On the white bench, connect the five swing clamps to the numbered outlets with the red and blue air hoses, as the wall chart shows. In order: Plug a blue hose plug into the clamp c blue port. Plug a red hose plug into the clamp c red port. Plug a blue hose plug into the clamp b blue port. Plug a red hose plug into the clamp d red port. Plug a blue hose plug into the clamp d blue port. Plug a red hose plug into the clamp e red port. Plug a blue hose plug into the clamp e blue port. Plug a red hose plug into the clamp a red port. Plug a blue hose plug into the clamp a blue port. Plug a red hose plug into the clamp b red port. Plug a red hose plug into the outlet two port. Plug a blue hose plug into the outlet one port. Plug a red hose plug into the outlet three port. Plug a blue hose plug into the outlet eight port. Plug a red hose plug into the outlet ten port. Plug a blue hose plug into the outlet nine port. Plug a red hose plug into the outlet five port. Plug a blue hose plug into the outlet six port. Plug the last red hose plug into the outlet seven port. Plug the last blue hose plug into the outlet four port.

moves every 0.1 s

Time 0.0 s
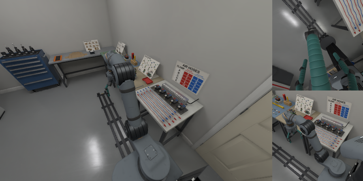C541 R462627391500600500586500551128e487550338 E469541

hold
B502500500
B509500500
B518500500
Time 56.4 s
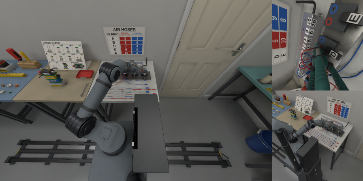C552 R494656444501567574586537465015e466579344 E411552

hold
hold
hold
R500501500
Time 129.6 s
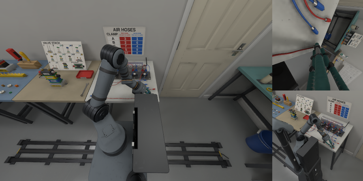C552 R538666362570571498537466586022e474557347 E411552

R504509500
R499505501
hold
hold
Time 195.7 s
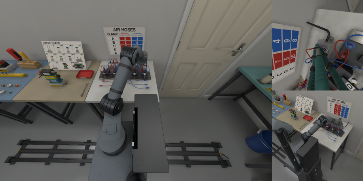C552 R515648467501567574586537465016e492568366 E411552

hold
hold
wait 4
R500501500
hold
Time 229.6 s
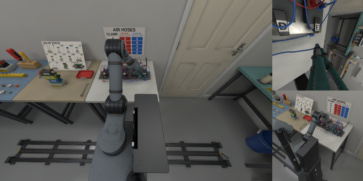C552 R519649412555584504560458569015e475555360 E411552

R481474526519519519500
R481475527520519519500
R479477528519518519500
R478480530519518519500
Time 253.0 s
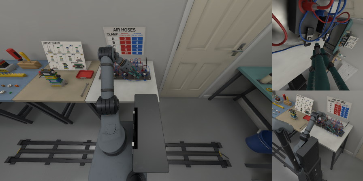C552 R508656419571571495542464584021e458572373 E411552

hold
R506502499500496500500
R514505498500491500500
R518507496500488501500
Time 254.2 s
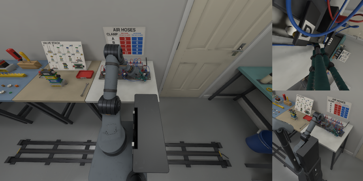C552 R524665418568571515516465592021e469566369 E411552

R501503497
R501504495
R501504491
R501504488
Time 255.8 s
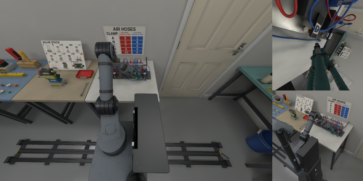C552 R511657414569571511522465591022e459562365 E411552

R495502501
hold
hold
hold
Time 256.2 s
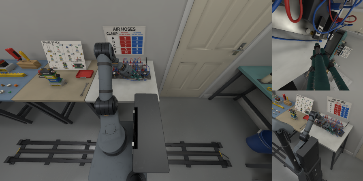C552 R509658414570571511522465591022e458563366 E411552

hold
hold
R501500500
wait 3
R520502506500503500500
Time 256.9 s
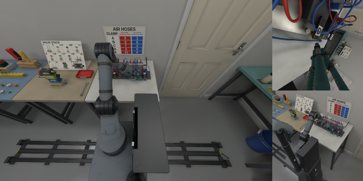C552 R509658414570571511522465591022e459563366 E411552

R538505510500505500500
R538511508
R524513504500501500500
R510510501
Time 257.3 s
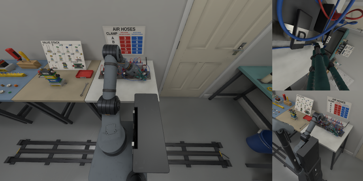C552 R523662417570571506527465590022e467568370 E411552

R503507500
R501505499
R500503497
R500503494
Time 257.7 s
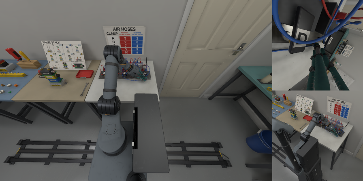C552 R524664417570571507527464590021e468569371 E411552

R501502492
R501502490
R501503489
R501503490
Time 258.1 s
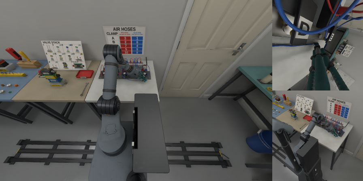C552 R524663414570571508526464589021e468567370 E411552

R501503490
R502496495
R500489497
R492481500499502500500
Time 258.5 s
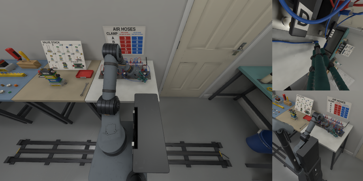C552 R524661411570571507527464590022e468564367 E411552

R483478503499503500500
R475484507500505500500
R471494510500506500500
R474501510500506500500
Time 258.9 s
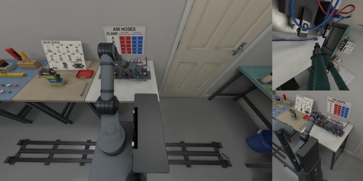C552 R514655414570571503533465588021e461564367 E411552

R481504507500504499500
R491503504500502500500
hold
R501500500500500500500
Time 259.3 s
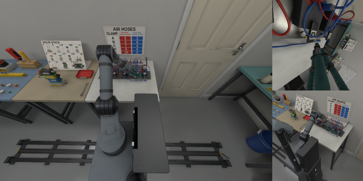C552 R509656416570571499536465586022e458567370 E411552

R500500500
R502502500
R519508501500498500500
R536515502500497500500
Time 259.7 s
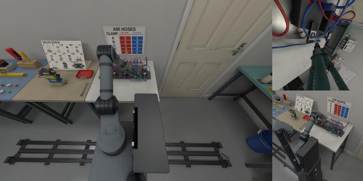C552 R512657416571571500535465587021e460568370 E411552

R536517501500498500500
R523515501
R510511501
R503508500
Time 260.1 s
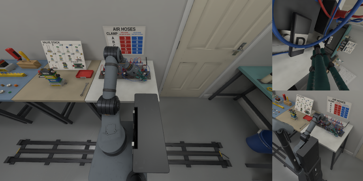C552 R523664417571571501534465587022e467571373 E411552

hold
R500501500
R500500499
R500500497
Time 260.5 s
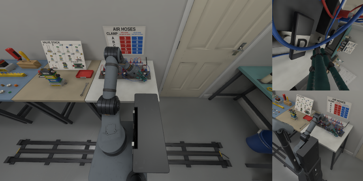C552 R523665416571571501533465587022e467571373 E411552

R500500497
R500500498
R500500499
hold
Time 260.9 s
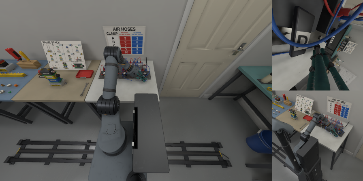C552 R523665415571571502533465587021e467571372 E411552

R500501501
R500502503
hold
R500502501
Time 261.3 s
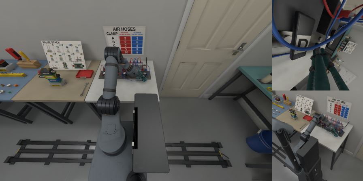C552 R523665416571571501533465587022e467572373 E411552

R500503500
R500505500
hold
R500502500
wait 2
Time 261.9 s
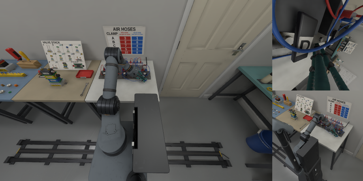C552 R523666416571571502533465587021e467572374 E411552

R500502500500500500490
R500502500500500500490
R500502500500500501490
R500501500500500501483
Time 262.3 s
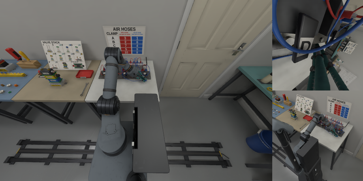C552 R523666416570571502533465587016e467572373 E411552

hold
hold
hold
hold
R500491499500500500500
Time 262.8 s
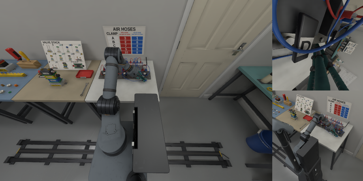C552 R523667417570571502533465587015e467572373 E411552

R500480500501501501500
R499468501504504504500
R497463503509509508500
R490464508513513513500
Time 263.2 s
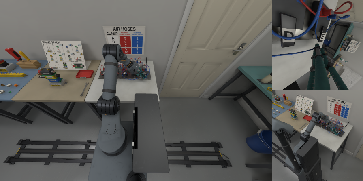C552 R522654417566575503541461582015e468564367 E411552

R483468513515516516500
R478472518517517517500
R475475520517517517500
R473478521517517518500
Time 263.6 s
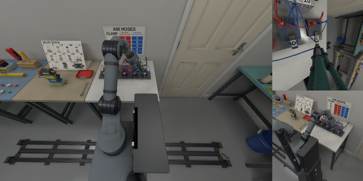C552 R514642424547588509569457559015e471558362 E411552

R472480522518517518500
R472482523518517517500
R470484523518517517500
R469486524518517518500
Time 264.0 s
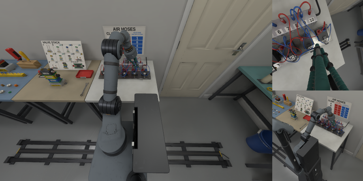C552 R501634433528593523590466527015e471555359 E411552

R468488524517516518500
R467491525517516518500
R467493525518517517500e494493491
R466495525518517517500
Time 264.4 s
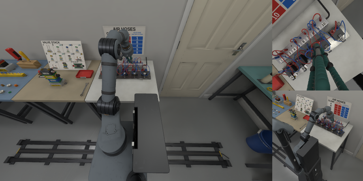C552 R487629444512590542599488497015e469553356 E411552

R466497526518517518500
R465499526518517518500
R464502527518517517500
R462506528517516516500
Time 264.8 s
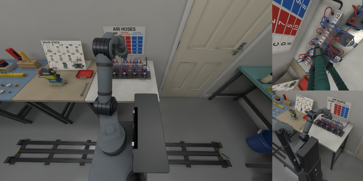C552 R473628455503578562594518473015e463553354 E411552

R462511529514514514500
R468518525509509508500
R477524520
R486523512
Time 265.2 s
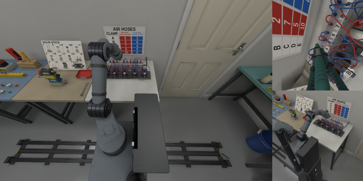C552 R460635466503570572587534463015e454560359 E411552

R494519506
R498511502
hold
hold
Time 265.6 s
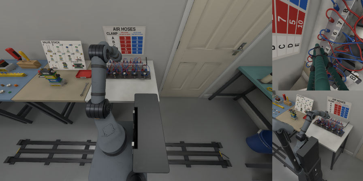C552 R458640468503569572587534464015e453563362 E411552

hold
hold
hold
R499502500
R499505500
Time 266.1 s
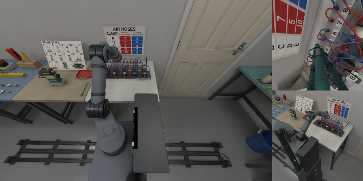C552 R458641468503569572587534464015e453563362 E411552

R500506500
R500506500
R500505500
R500505500
